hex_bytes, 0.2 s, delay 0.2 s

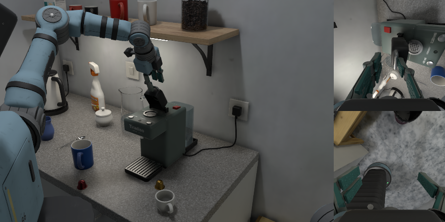R 231 548 310, 0 100 0, 16 0 -99, 120. L -48 356 1050, 15 83 54, -49 53 -69, 37. Camera 698, 0 41 91, 100 1 0

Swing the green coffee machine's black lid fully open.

80080080080080080000081F6E28C176480480FB08
